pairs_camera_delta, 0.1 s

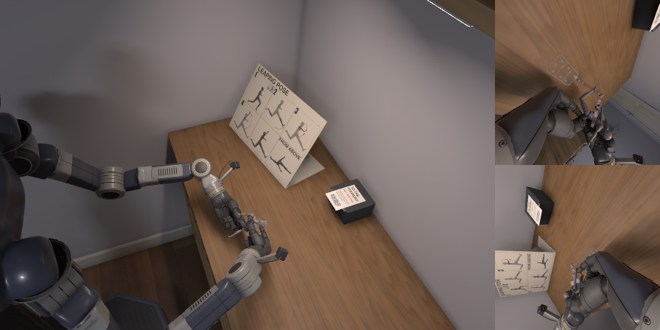R 27 179 1104, -16 -73 67, 49 53 69, 36, tips 15 12 125, 15 82 126, 6 43 74, -10 40 66, -21 39 60. L -10 190 1144, 44 50 -74, -33 -68 -65, 0, tips 15 -38 124, 17 -58 125, 6 -45 63, -10 -42 56, -22 -41 51. Base. Camera 1093, -1 -67 -74

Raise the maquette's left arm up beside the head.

R: position x=+0 y=+6 z=-5 grip=-1 thumb thumb_x=+0 thumb_y=+0 thumb_z=+0 index index_x=+1 index_y=+0 index_z=-1 middle middle_x=+0 middle_y=+0 middle_z=+0 ring ring_x=+0 ring_y=+0 ring_z=+0 little little_x=+0 little_y=+0 little_z=+0 | L: thumb thumb_x=+2 thumb_y=-16 thumb_z=-6 index index_x=+2 index_y=+14 index_z=-5 middle middle_x=+0 middle_y=+0 middle_z=+0 ring ring_x=+0 ring_y=+0 ring_z=+0 little little_x=+1 little_y=+0 little_z=+1 | base forward=+0 left=+0 turn_left=+0.0
